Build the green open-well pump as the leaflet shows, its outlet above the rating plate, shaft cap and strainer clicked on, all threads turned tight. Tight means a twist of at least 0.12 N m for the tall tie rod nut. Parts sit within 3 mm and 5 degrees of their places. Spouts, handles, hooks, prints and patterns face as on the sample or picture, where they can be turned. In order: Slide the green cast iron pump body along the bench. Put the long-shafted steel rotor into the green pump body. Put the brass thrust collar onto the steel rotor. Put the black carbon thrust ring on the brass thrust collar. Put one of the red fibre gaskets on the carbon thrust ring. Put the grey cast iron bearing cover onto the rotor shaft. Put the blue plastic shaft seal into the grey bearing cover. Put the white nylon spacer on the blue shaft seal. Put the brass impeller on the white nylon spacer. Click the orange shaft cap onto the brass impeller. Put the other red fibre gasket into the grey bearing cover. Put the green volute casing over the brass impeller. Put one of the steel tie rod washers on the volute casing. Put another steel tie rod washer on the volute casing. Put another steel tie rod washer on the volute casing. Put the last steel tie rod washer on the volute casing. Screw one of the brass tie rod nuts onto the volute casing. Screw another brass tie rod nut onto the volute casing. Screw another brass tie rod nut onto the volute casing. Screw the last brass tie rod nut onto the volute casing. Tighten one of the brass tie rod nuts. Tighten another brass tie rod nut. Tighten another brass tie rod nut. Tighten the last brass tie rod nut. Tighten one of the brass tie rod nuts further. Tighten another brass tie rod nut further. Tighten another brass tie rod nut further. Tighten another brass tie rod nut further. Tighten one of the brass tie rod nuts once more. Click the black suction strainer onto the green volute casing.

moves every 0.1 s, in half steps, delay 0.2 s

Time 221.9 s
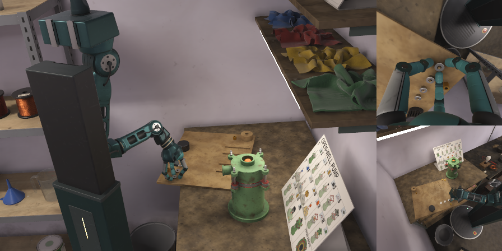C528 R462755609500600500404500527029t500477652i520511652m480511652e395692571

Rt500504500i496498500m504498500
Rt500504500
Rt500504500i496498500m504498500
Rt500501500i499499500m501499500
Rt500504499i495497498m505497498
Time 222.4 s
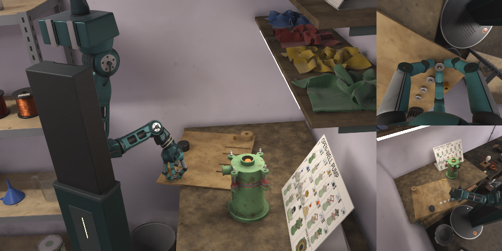C528 R462755609500600500404500527023t500480652i517510652m483510652e395692571

Rt500507497i491495495m509495495
Rt500508497i490494495m510494495
R499500499
R499486499t500507497
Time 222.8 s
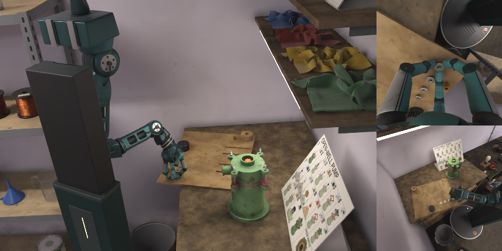C528 R463755609500600500404500527017t500483652i514508651m486508651e395692571

R500470500
R507446496500504500500
R514426489500506500500
R528412477500512500500
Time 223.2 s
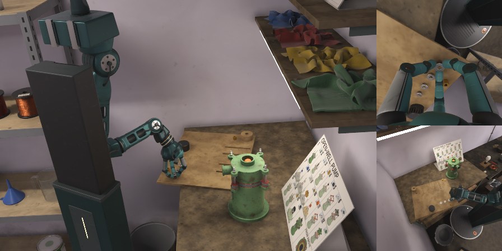C528 R463749608500600500404500528016t500484652i514508651m486508651e395692571

R538408467500518500500
R549410459499522501500
R556418455499524501500
R562424449499526501500
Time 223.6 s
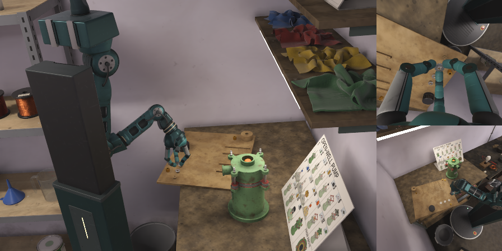C528 R469733603500600501407500537016t500484652i514508651m486508651e397693575

R566428445499528501500
R569434442499530501500
R570438440499532499500
R573442440499532499500
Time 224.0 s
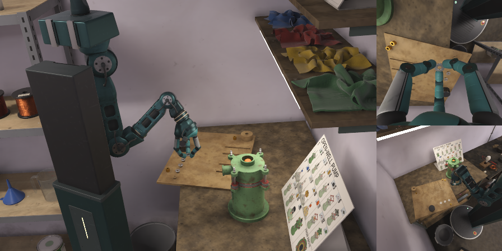C528 R482717592499600501416499555016t500484652i514508651m486508651e412695585

R575444439497532500500
R576450437499534501500
R578454436500534500500
R580456436499534499500
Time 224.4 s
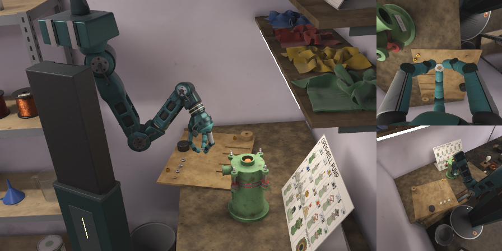C528 R497705580499600500431499573016t500484652i514508651m486508651e434692588

R582458435499534499500
R582464435499534499500
R580468433499534499500
R583472433499536499500
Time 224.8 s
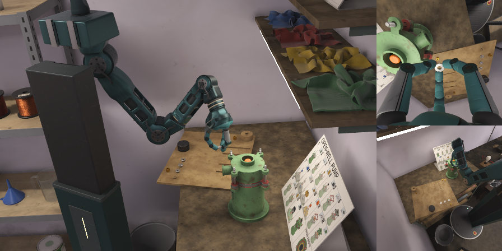C528 R515696566499600501451499587016t500484652i514508651m486508651e455683584

R585476432499536499500
R586484433499536499500
R586490433499536499500
R580502439499532499500
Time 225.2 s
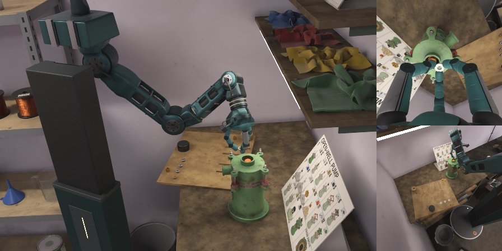C528 R532690552499600500475499597016t500484652i514508651m486508651e471670578

R569514447499528499500
R545526466499518499500
R523528483500510497500
R508522497
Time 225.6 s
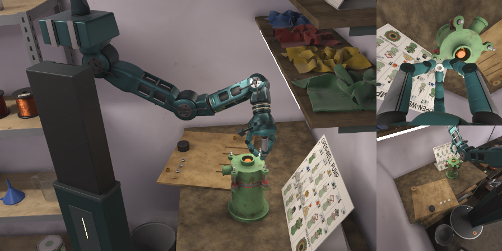C528 R548691540499600500498500600016t500484652i514508651m486508651e484653571

hold
hold
hold
hold
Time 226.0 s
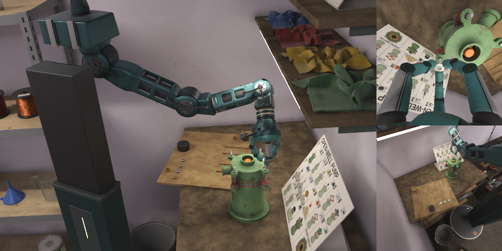C528 R550695539500600500500500600016t500484652i514508651m486508651e486649570

hold
hold
R499512501497500500500
R500526503494500500500
R499526504494500500500
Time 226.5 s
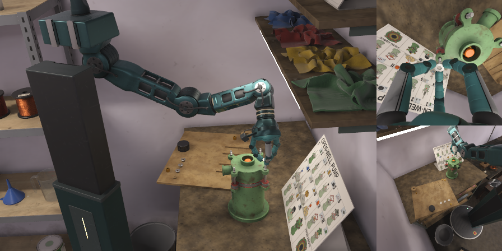C528 R550695539500600500500500600016t500484652i514508651m486508651e486649570

R500518503
R500510500
R500506500
R500506500
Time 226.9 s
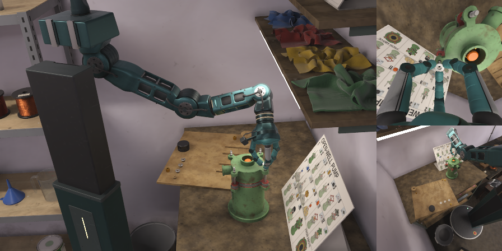C528 R550700540500600497500503600016t500484652i514508651m486508651e485651571

R500508500
R500514500
R500518500
R500514500
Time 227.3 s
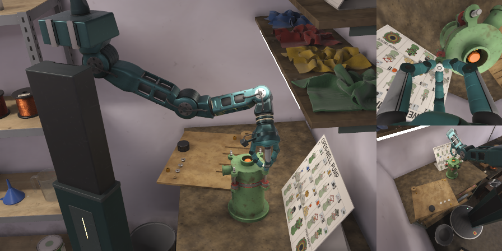C528 R550701539500600497500503600016t500484652i514508651m486508651e485651571

hold
hold
Rt500505498i493497497m507497497
R500502500t500502499i498499499m502499499
Rt500499500i501500500m499500500
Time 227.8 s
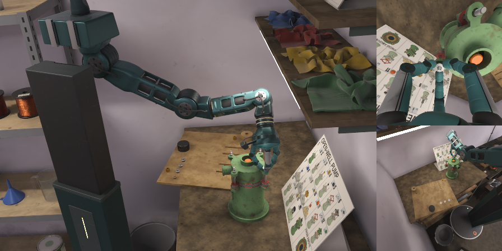C528 R550704540500600497500503600016t500484652i514508651m486508651e485652571

Rt500499500i501501500
Rt500498500i502501500m499501500
R500500500t500498500i503502501m498501500
R500488500t500497500i504502501m497501500
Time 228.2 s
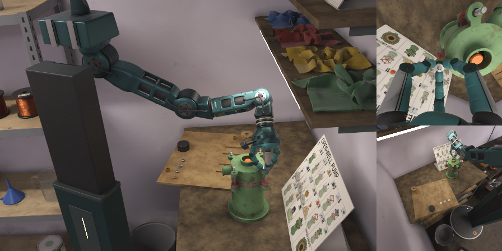C528 R550704539500600497500503600019t500482652i515509651m484509652e485652571

R499470501
R494454506500498500500t500498500
R487446516500492500500m499501500
R468452538500482500500t500499500i501501500
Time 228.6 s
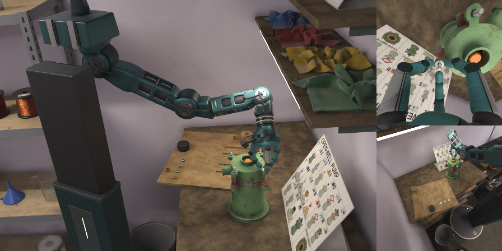C528 R550700540500600497500503600026t500479652i518511652m482511652e485652571

R446466560501472501500t500499500m499501500
R432482574500466503500
R428492581500464503500
R424502582501464501500
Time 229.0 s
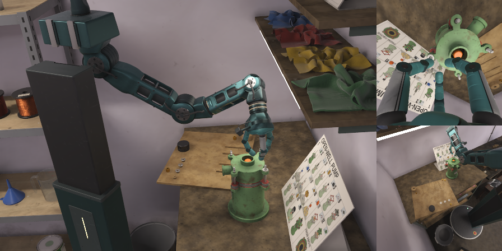C528 R544692546501600497488503599028t500478652i519511652m481511652e481659575

R424510582501462501500
R424518579500462503500
R424522579501464504500
R423528578503464503500
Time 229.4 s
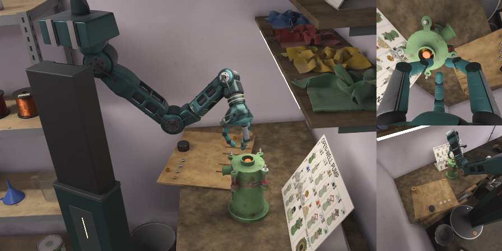C528 R528691563501600497463503593029t500477652i520511652m480511652e468674583

R424532577503464503500
R424536574501466501500
R425538572501468501500
R425544570501468501500
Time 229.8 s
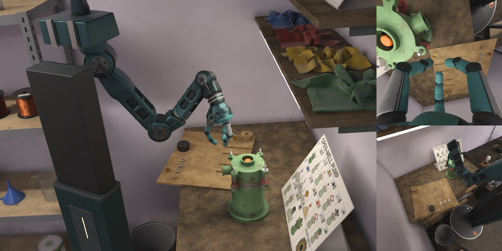C528 R512697579500600498440502580029t500477652i520511652m480511652e453684589

R427548568501468501500
R430554565501470501500
R431556564501472501500
R431562561501472501500
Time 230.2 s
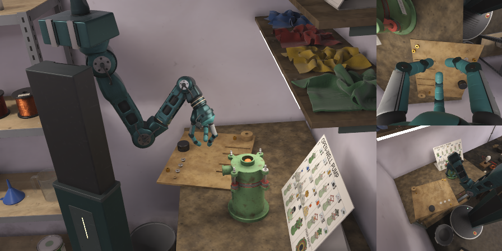C528 R494707595501600498421502561029t500477652i520511652m480511652e430693591

R434566558503474503500
R437570555504476501500
R439574553503476500500
R442582547501478501500
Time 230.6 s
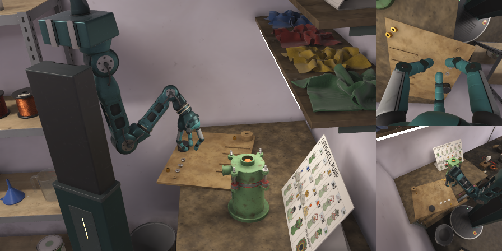C528 R482718607500600498412501547029t500477652i520511652m480511652e417695588

R448586541501482501500
R461586531503486500500
R473582521503490500500
R486566511
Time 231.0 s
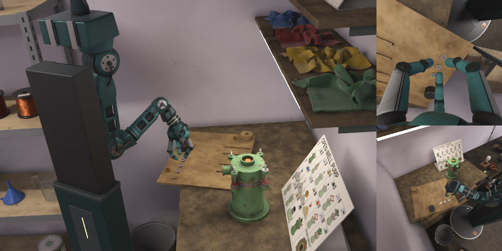C528 R469735617500600499405500532029t500477652i520511652m480511652e406694580

R494546506500498500500
R499522501
R500506500
hold
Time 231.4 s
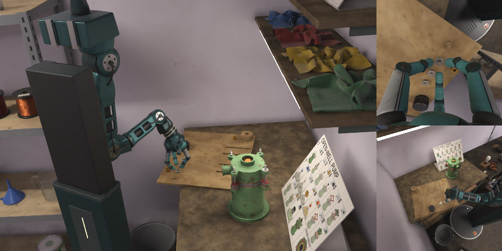C528 R465749620499600499404500528029t500477652i520511652m480511652e404694576

hold
R500500500
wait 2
R500510500501500499500
R500520500
R500522500
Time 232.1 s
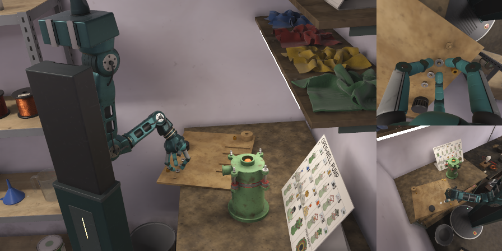C528 R465750620500600500404500527029t500477652i520511652m480511652e404694576

R500518500
R500514500
R500508500
hold
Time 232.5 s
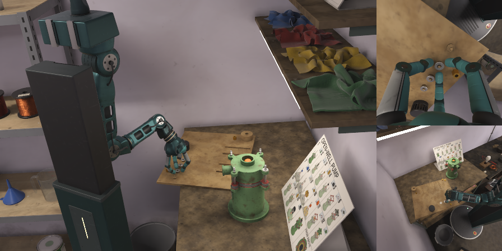C528 R465754620500600500404500527029t500477652i520511652m480511652e404694576

Ri501500501
Rt500499501
hold
Rt500502501i499499501m501499501
Rt500505500i496498500m503498500
Rt500506500m504498500
Ri495497500m504497500
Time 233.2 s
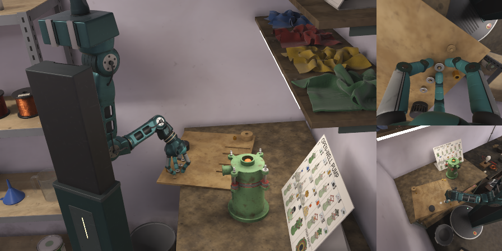C528 R465755620500600500404500527029t500478653i520511652m480511652e404694576

Ri499499500m501499500
Rt500505498i495497498m505497498
Rt500508496i491495495m509495495
Rt500508496i489494494m511494494
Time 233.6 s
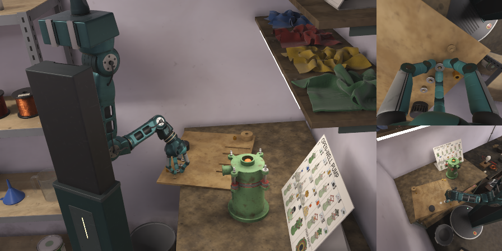C528 R466755620500600500404500527019t500483653i516509653m484509653e404694576

R500500500
R500486500
R501468499
R506442494
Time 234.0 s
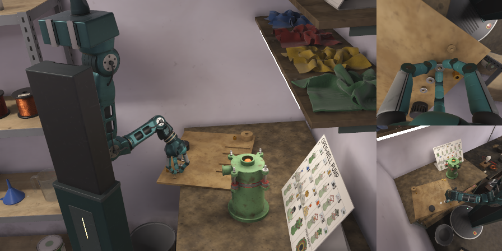C528 R465754620500600500404500527016t500485652i514508652m485509652e404694576

R514424486500502500500
R530412473500506500500
R541412462500510500500
R552416453500512500500
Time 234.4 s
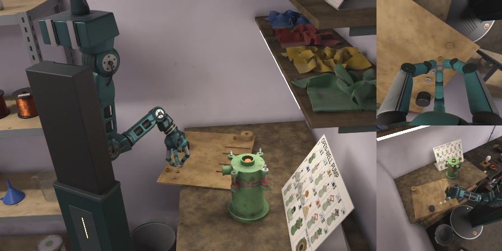C528 R468742618500600500404500528016t500485652i514508652m485509652e403694576

R558422447499512501500
R563428442499512501500
R563432439500514500500
R566436436499514499500
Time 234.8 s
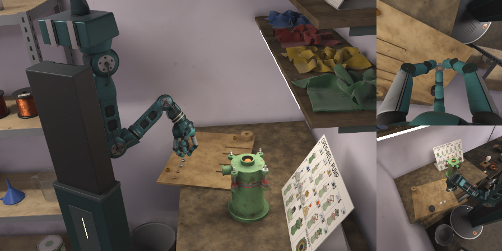C528 R480723606500600501407500537016t500485652i514508652m485509652e412695585

R568438435497514500500
R569440436499514501500
R569442436500516500500
R570446435499516499500
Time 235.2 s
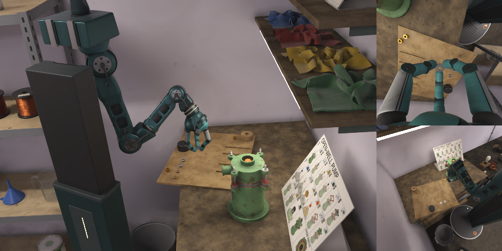C528 R493711594500600501411500546016t500485652i514508652m485509652e424694588

R569448433499516499500
R570448432500516500500
R570452432500514500500
R566462439497514500500
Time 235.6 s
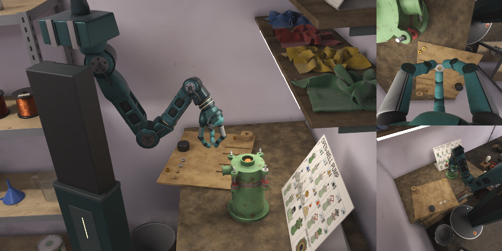C528 R507700581500600501417499556016t500485652i514508651m485509652e443689588

R555474447499512499500
R538494465499508499500
R521510482499504499500
R507510493
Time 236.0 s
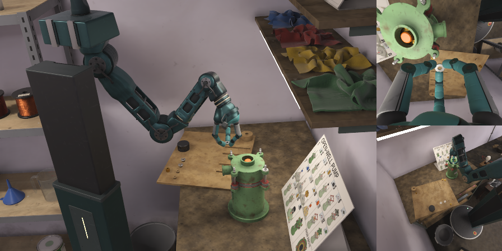C528 R521693568500600501422499563016t500485652i514508651m485509652e458681583

R501504499
hold
Ri490496495m510495495
hold
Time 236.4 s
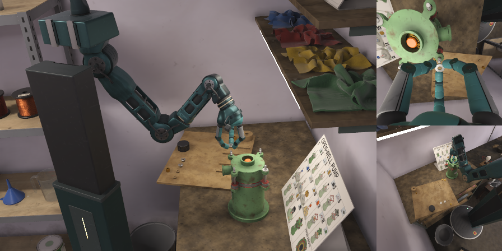C528 R522695567500600500423500564016t500485652i514508651m485509652e459680582

hold
Ri490496495m510495495
Ri490496496m510495495
Ri490496496m510495495
Ri490496495m510495495
R500502500i490496495m510495495
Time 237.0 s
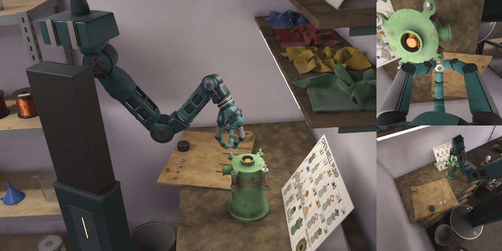C528 R522695567500600500423500564016t500485652i514508652m485509652e459681582

R500514500501500499500i490496495m510495495
R501524499i490496495m510495495
R500524497i490496495m510495495
R499518499i490496495m510495495
